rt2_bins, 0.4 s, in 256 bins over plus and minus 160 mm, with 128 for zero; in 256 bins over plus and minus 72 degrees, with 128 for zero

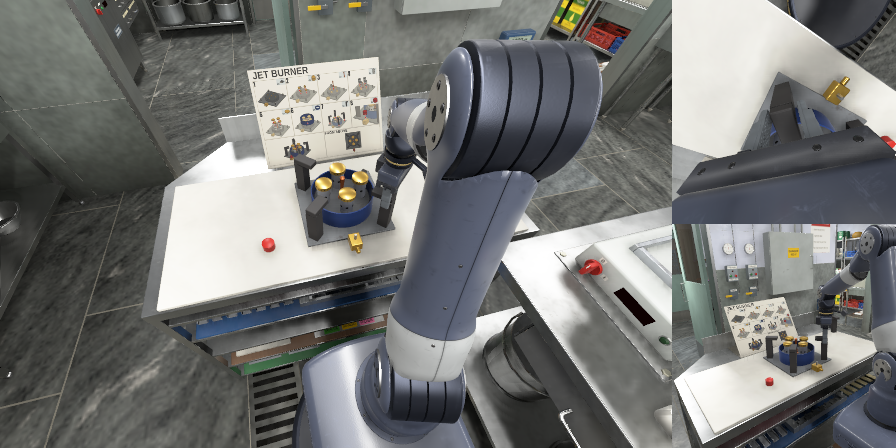R 457 -116 128, 2 1 -100, -70 71 0, 39. Base. Head -14 52. Camera 14 135 647, 60 -15 -79, -24 -97 0

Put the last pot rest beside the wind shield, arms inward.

0 128 128 170 127 129 128 165 128 128 128 128 128
